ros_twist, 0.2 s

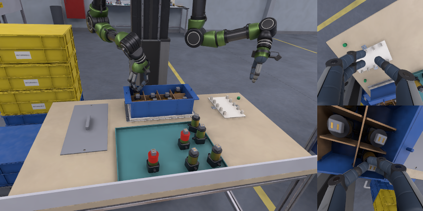R 224 -106 102, 3 -14 -99, 38 -91 15, 3, tips 0 -11 144, 12 3 145, -12 16 146. L 341 460 190, 0 0 -100, 85 -53 0, 17, tips 0 18 146, 12 -17 147, -12 -16 146. Base. Camera 1145 -202 561, -83 19 -52, 19 98 5

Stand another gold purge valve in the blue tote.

right_twist: {linear: {x: -0.002, y: 0.000, z: -0.009}, angular: {x: 0.00, y: 0.00, z: 0.00}}
right_gripper: {position: 0.000}
right_thumb: {thumb_x: 0.000, thumb_y: 0.000, thumb_z: 0.000}
right_index: {index_x: 0.000, index_y: 0.000, index_z: 0.000}
right_middle: {middle_x: 0.000, middle_y: 0.000, middle_z: 0.000}
left_twist: {linear: {x: 0.000, y: 0.000, z: 0.000}, angular: {x: 0.00, y: 0.00, z: 0.00}}
left_gripper: {position: 0.017}
left_thumb: {thumb_x: 0.000, thumb_y: 0.000, thumb_z: 0.000}
left_index: {index_x: 0.000, index_y: 0.000, index_z: 0.000}
left_middle: {middle_x: 0.000, middle_y: 0.000, middle_z: 0.000}
cmd_vel: {linear: {x: 0.000, y: 0.000}, angular: {z: 0.00}}
